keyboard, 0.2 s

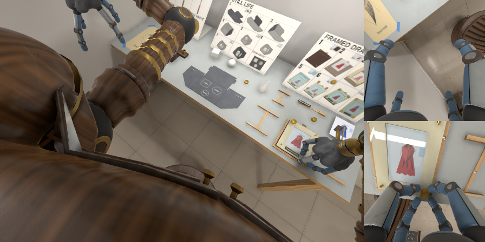R 588 707 139, 0 100 0, 27 0 -96, 33, tips 0 -26 178, 27 0 179, 0 26 179, -27 0 178. L -359 427 644, 0 100 0, 89 0 -46, 195, tips 0 110 179, 110 0 179, 0 -110 179, -110 0 179. Base. Camera 744, 0 90 43, 100 0 0

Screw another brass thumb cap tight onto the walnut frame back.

R> d1 q12 x1
